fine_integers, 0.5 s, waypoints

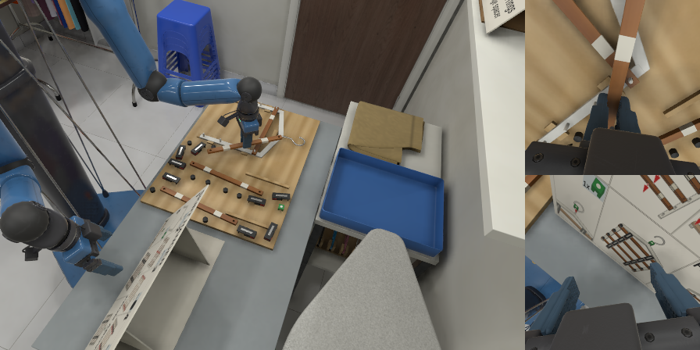R 365 -276 136, 33 29 -90, 75 -66 6, 94. L 512 264 63, 0 -1 -100, 63 -78 1, 15. Base. Camera 770 -510 920, -14 60 -78, 94 33 8
36545,-27553,13585,-26718,-12313,-6463,9400,51179,26378,6253,29564,10439,22,1490,0,0,0

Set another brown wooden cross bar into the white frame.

36549,-27560,13578,-26722,-12313,-6462,9400,46821,31073,6303,23399,20845,86,0,-1,-8,1
